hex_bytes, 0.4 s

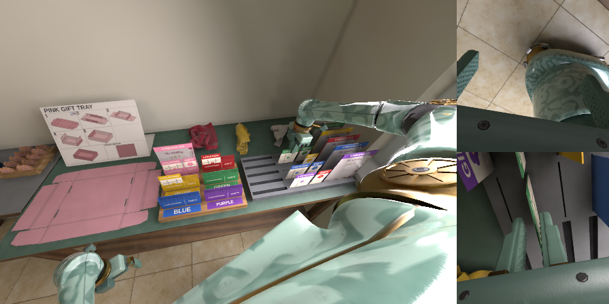R 297 519 486, 0 100 0, 18 0 -98, 16. L -383 699 35, 0 100 0, 85 0 53, 110. Base. Head -32 48. Camera 1434, 0 74 67, 100 0 0

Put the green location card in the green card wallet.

7FE808802800800800FFF800800800800800800000800800800800800
